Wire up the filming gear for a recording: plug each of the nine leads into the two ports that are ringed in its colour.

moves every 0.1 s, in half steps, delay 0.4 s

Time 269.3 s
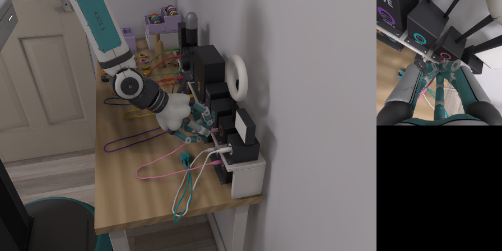C538 R509636417571569516499523403009t500487645i511496644m507509644r494511645l488495645e426499419

R506500503
R513498504500500497500
R509494502502500489500
R503490500505500480500
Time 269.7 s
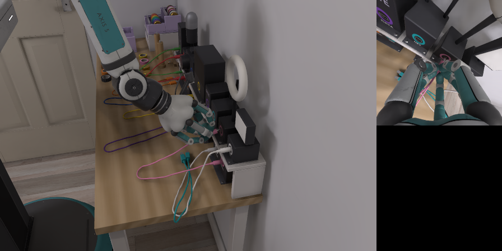C538 R510636417571569516499523403009t500487645i511496644m507509644r494511645l488495645e426500419

R501486499504500474500
R503486500504500471500
R504486501506498473500t500499501i501500501m500500501r502498499l502501499
R504486501506498476500
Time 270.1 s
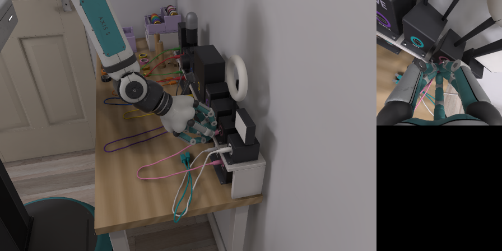C538 R511636417574565517501524403009t500488645i511496644m507509644r492511645l488495645e427501419

R507490501502500483500
Rt500498501i503499502m502502502r500500501l500501501
R506494503
Rt500499501i502500502r500499500
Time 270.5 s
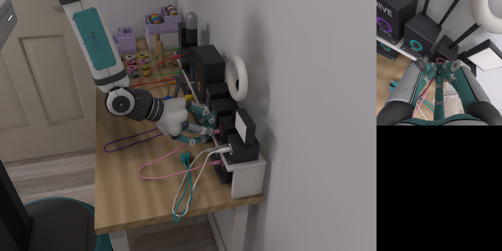C538 R511633417585548519506528404011t500487645i511496644m507510645r491512646l486495646e428506415

Ri501500501
R503498500501500496500t500498500i502500500m502502500r500499498l500499500
R497500497502500489500t500497500i503499500m503504500r499501498l498498500
R491504498503500481500t500499500i501500500m501502500r500499499l500499500
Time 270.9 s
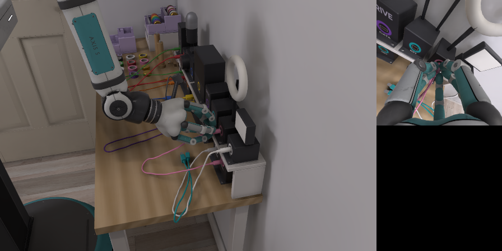C538 R511633417587546519507527404015t500485646i514495646m508511646r490514648l484496647e428507415

R489508498506500478500t500496500i504499500m502503500r498503500l497498500
R490510499504498477500t500498500i502499500r499502500
R496512499504498477500t500495500i505498500m503504500r497504500l495499500
R500514500506500478500t500499500i502499500m501502500r499501500l498500500
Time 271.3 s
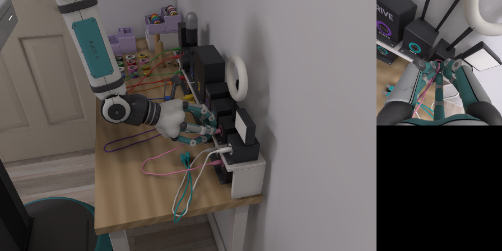C538 R511633417590539520509528404018t500483647i516495647m510514646r490514646l484494647e429510414

R506510503503500484500
R509506505t500502500i498501500m499499500l502501500
R507502504t500504500i496501500m498496500r502497500l504501500
R504498501t500507497i491503496m494492496r506493496l510503495
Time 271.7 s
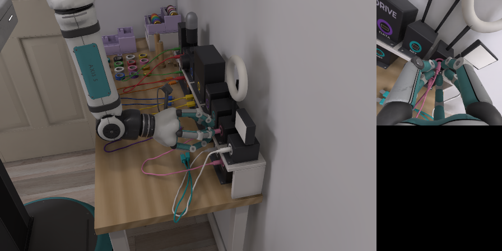C538 R510636417595523522514530406026t500479647i520493646m512517646r488517646l480493647e432522411

Rt500501500i499500500m500499500r500500501l502501500
R500498500t500502501i498501501m499499501r501499501l502501501
Rt500502502i499500502m499499502r501499502l497499502
R501498501t500504501i497501501r502497501
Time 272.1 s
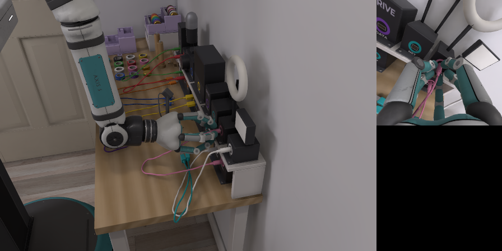C538 R512637417595520522515530406018t500483646i516495646m510513646r490514645l484495646e433525411

Rt500504500i496501500m497496500r503496500
R500498500t500510494i487505492m492489492r508489492l515505492
R504498501t500517489i477508484m486481484r514480484l527509484
R506498503t500512493i484505490m491487490r510486489l518506491
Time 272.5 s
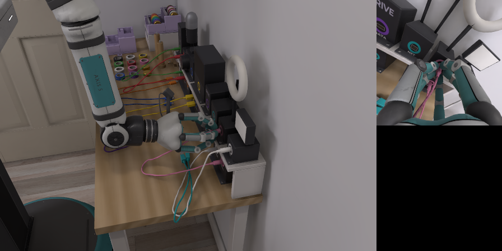C538 R513637418595521522515530406013t500486647i514495647m509512647r491512647l484495647e433525411

R509498502t500513492i483506489m490486489r511485488l518506490
R513498504t500516489i479507484m487482484r514480483l523507484
R516498503t500518488i477508482m486480482r515478481l525508482
R517498505i476508481r515478480l525508481
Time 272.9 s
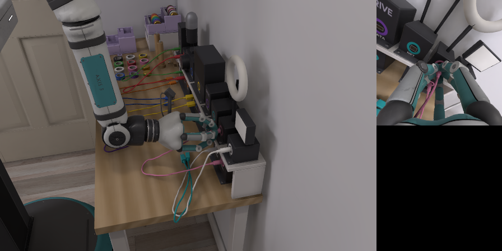C538 R513637418595521522515530406006t500489646i509497645m506509645r493510646l488496645e433525412

R520498505t500519487i475509480m485478480r516477479l527509480
R523498504t500520486i474509479m484477479r517476478l528509478
R524498506t500521485i473509478m483477478r517476477l529509477
Rm483476477r517475476
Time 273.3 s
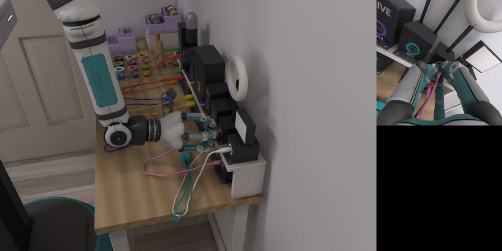C538 R514637418595521522515530406006t500490645i509497644m506509645r493510645l489496645e433525412

Rt500521485i473509477l530510477
Rt500522484i472510476m482475476r518474475l531510475
R520498505t500517488i477508482m486480482r514479482l524508482
R510498504t500506497i492503495m495493495r505492495l509503495
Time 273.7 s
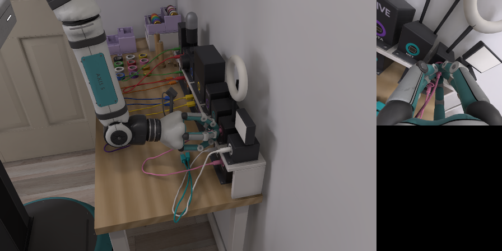C538 R515637418595521522515531406005t500490645i509497644m506508645r494510645l489496645e433525412

R500498500t500499500i500500501m500499500r500499500l500500501
R497498500i501500500m501500500r500500499l500499500
R497498500500500500500t500501499i499500499m499499499r501499499l501500499
R494498500499500504500t500501499i499500499m499499499r501499499
R487494499498500509500t500499499i501500499m500501499r499501499l499500499
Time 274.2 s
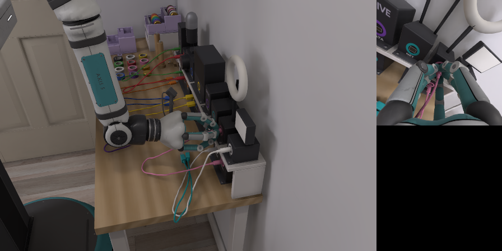C538 R514637418595521522515530406008t500489646i510497645m507509645r493511646l488496646e433525412

R477486496498500514500t500494499i505498499m503504499r497504499l495499499
R468478493495500520500t500497500i502499500m501502500r498501500l498499500
R461468492494500527500t500495501i505498501m503504501r497503501l495498501
R456464495493502532500t500496501i505499501m503504501l496499501
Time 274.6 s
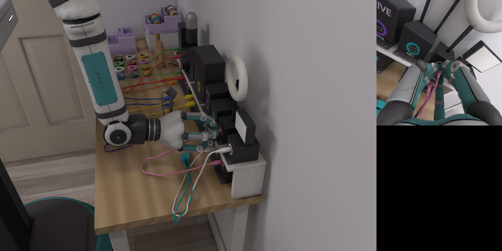C538 R513637418595524522514530406011t500488645i511496645m508511645r492513646l486495646e433522412

R447474511494506530500t500496501i505499501m503504501r498502501l497499501
R438490530497510527500t500501501i501500502m500500501r500499501l500500501
R434506543499516528500t500504501i498501501m498497501r502497501l503501501
R435520549497518530500i496501500r503496500l504501500
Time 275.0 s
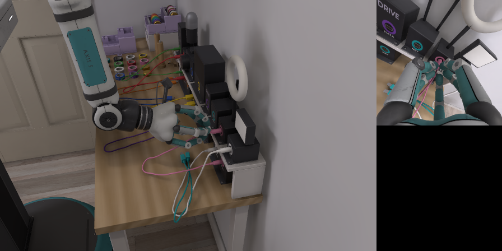C538 R505631416588543520507528404020t500482646i516494645m510514645r489515646l482494646e427506413

R443540545497516530500t500504500i495501500m497496500r503496500l505502500
R455556538497516530500t500509496i488504494m493490494r508489493l512504494
R473570524499518528500t500501500i499500500m499499500r501499500l501500500
R491574510498516526500i501500501m501501501r499501501l499500501
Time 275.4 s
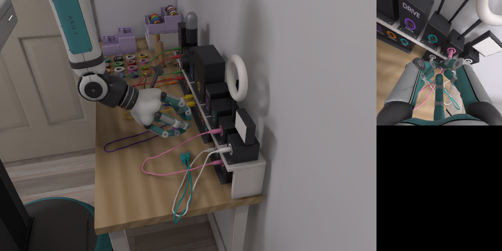C538 R493632423580559511493527404019t500483647i517494647m510515647r490514647l482494647e424496419

R501564501498514523500
R504548498498510517500
R501526499499506510500
R500506497
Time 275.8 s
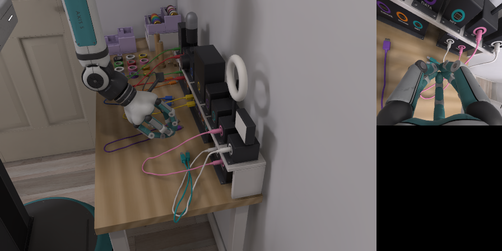C538 R484648430564577500474521406010t500487646i513496646m508511646r493510646l487496646e429500432

hold
hold
hold
R510506498
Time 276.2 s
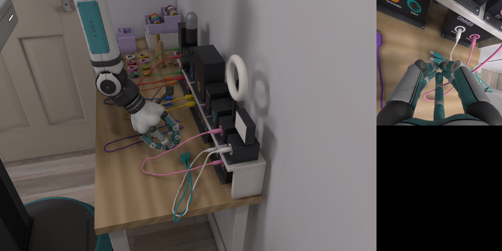C538 R485655429557582496467518407012t500486647i513496647m508511646r492511647l486496647e431504434

R522514496500502500500
R529520494500504500500
R529522494500504500500
R524522495500504500500
R520520496500504500500
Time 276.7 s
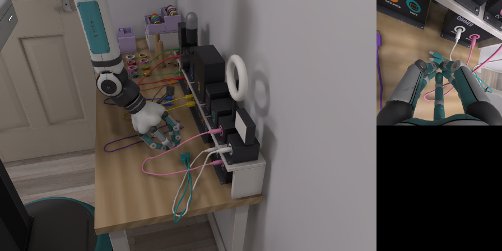C538 R487657429557582496467518407012t500486647i513496647m508511646r492511647l486496647e432506434

R513518498
R508516500500502500500
R503510500
R500506500
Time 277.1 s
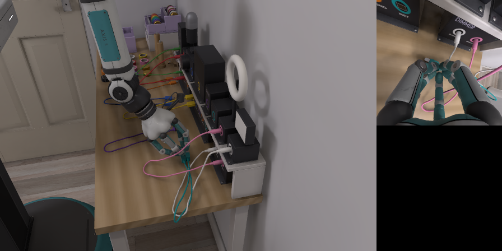C538 R493662428557582494464518408012t500486647i513496647m508511646r492511647l486496647e434512434

R497504500
R497504500
R497504503500498500500
R496504507500496500500r498501501
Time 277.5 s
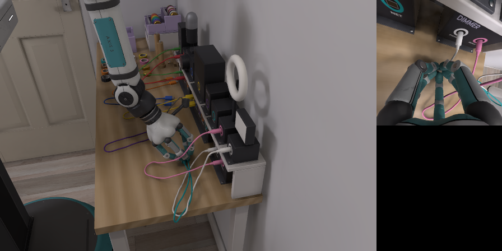C538 R495665428557582493463518409012t500486647i513496647m508511646r492511647l487496646e435515434

R495504512500494500500r497502501
R491502516500490500500l496499502
R487502521500486500500r496502502
R486502522500484500500r495502502l495499502
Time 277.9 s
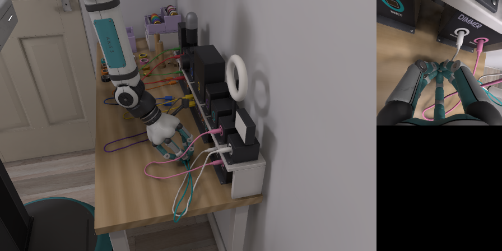C538 R495665428557582493463518409011t500486647i513496647m509511647r494510646l489496646e435515434

R484502523500480500500
R481502524500476500500l499500501
R479502524501476501500r495503503l501500500
R477500522503478500500
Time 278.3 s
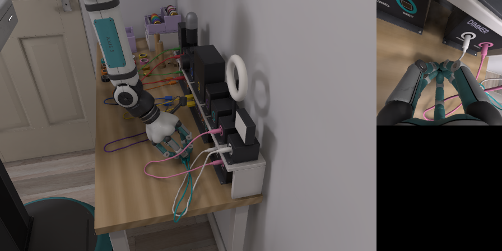C538 R493665432557582498471518406011t500486647i513496647m509511647r494511645l487496646e435515435

R477496522501482499500r501500500l502500499
R474496523500486500500r503499499
R474498523500494500500
R473498521500502500500
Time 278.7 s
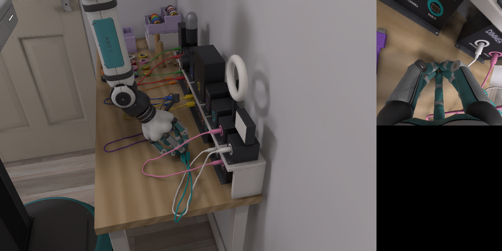C538 R490666438556582508488518402014t500486647i513496647m509512647r489512648l485495647e435514434

R473498521500512500500
R478498518500520500500
R484500512500522500500
R489498506500520500500
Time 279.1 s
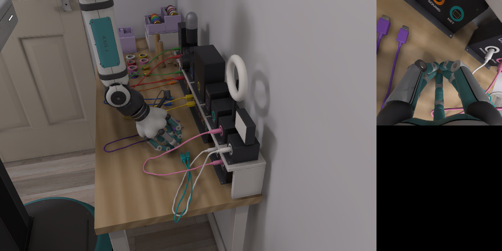C538 R484666443556582512495518402013t500486647i513496647m509512647r491512647l487495647e435513437

R492498506500520500500
R493498505501520499500
R493500505500520500500
R494498503500520500500
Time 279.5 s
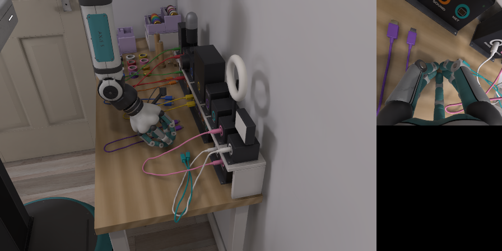C538 R480666446557582504481518403013t500486647i513496647m509512647r492512647l487495647e435513444

R496498504500520500500
R496498504500522500500
R497498503499522499500
R496498502499522499500
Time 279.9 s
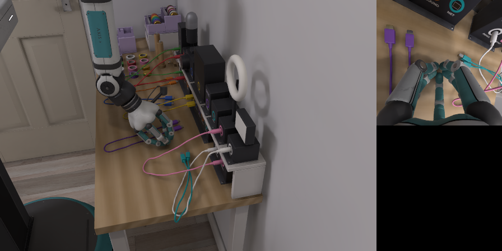C538 R479666447557582496467518407013t500486647i513496647m509512647r492512647l487495647e435513450

R497498500500522500500
R499498501500520500500
R497498500500520500500
R497498500500518500500
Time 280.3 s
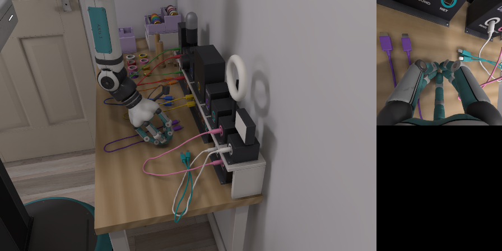C538 R478666448556582486452518414013t500486647i513496647m509512647r492512647l487495647e434513456

R499496499500512500500
R499492499
R496484499
R489480501
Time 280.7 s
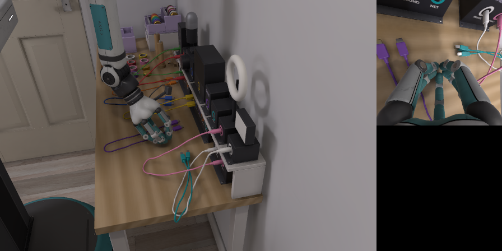C538 R478666448553582478439518423013t500486647i513496647m509512647r492512647l487495647e433513460

R476480500
R467482500
R476490500
hold
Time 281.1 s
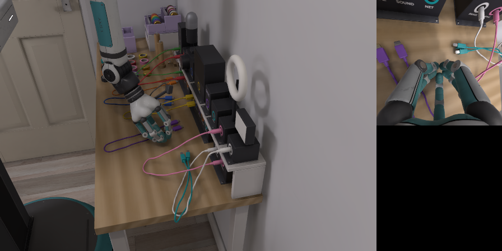C538 R478664448552582476437518425013t500486647i513496647m509512647r492512647l487495647e432512460

hold
hold
R499498499
hold
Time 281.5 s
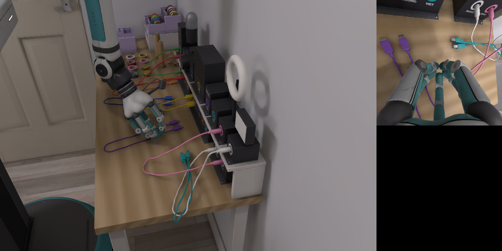C538 R472661449552582476437518425013t500486647i513496647m509512647r492512647l487495647e431508462

hold
R508498494497512497500t500499500i501500500m500501500r499501500l499500500
R519498488494526495500t500495500i505498500m502504500r497503500l495499500
R522498488494530495500t500492500i508497500m505507500r495506500l492498500
R522498488494530495500
R522496488494532495500
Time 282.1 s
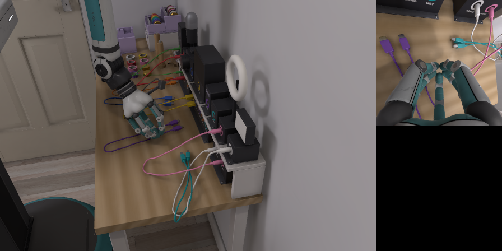C538 R472661449552582476437518425013t500486647i513496647m509512647r492512647l487495647e431508462

R522496488494532495500r499502500
R521498486494530495500
R521498486493530496500
R522498488494530495500
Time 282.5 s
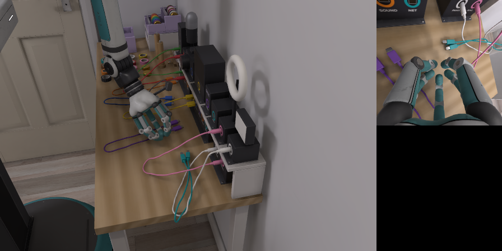C538 R478660446548578460421518441027t500478647i520493646m513518647r487517647l480494647e431512466

R521500486494530495500
R519502485494530495500
R519506485494530495500
R518508484493530493500
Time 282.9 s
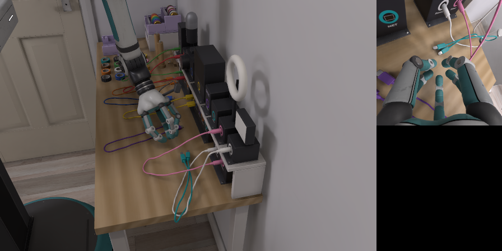C538 R483660443539574446410518460029t500478647i521493647m513519647r487518647l479493647e432516468

R516512482493528496500
R513514482496522496500
R510516482496516496500
R506514484497508497500
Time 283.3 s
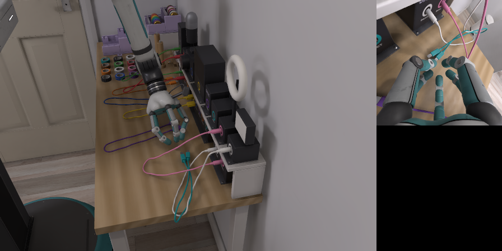C538 R487661439528570434404521481029t500478647i521493647m513519647r487518647l479493647e434524469

R505512486
R504510490
R503506494
R505502494
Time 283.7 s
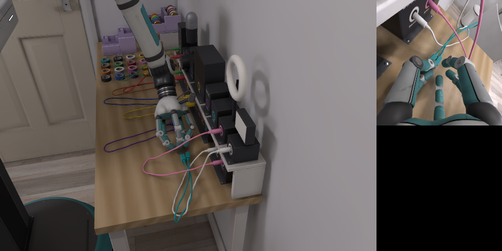C538 R489664436520567428403523495029t500478647i521493647m513519647r487518647l479493647e435530468

R507500493
R504498493
R501498493
R501498493
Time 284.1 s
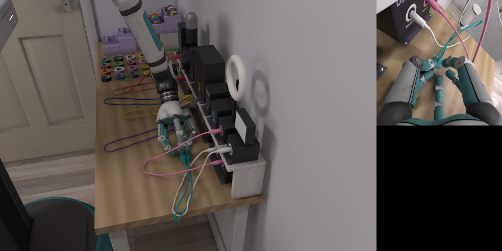C538 R491667434519567428403523496029t500478647i521493647m513519647r487518647l479493647e436533467

R498498493500496500500
R494498492500488500500
R492498490500480500500t500501500i499501500m499498500r501499500l501500500
R492498490500472500500
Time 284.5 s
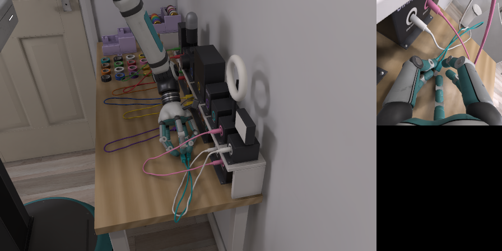C538 R492667433519567428403523495029t500478647i521493647m513519647r487518647l479493647e436534466

R490500491500466500500
R488500489501464499500i499500500
R491500489503466500500t500502500i498500500m499499500r501498500l502501500
R494500492501478501500t500502499i498500499m499498499r501498499l502501499
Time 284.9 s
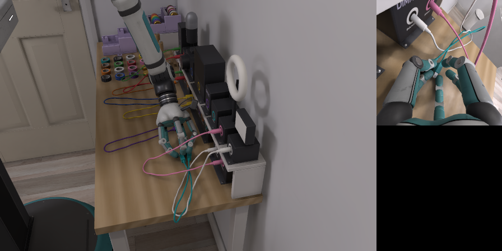C538 R491667431527566430404523484028t500478647i521493647m513518647r487518647l479493647e436530465

R497500497t500505498i493502497m496494497r504493497l507502497
R499500501t500508496i489504494m493491494r507490494l511504494
R499502501t500505497i493503496m495494496r505493495l508503496
Rt500504498i495502498m497496498r504494496l506504497
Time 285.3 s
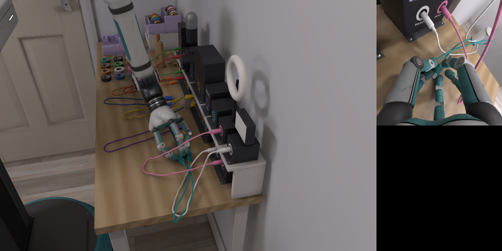C538 R490667430543567440411523461025t500480647i520494647m512517647r488517647l480493647e436527461

R497500500i497501499m498497499r502493497l505504498
R497500500t500503499i496501498m497496498r503492496l506505497
Ri495502498m496495497l507505496
R499500499t500503498i496502497
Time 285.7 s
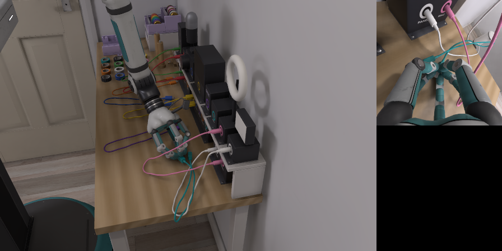C538 R490668430544567441411523460011t500486643i511496642m507510643r493513644l487493644e436527461

hold
R499498499
R499496499
R499494499
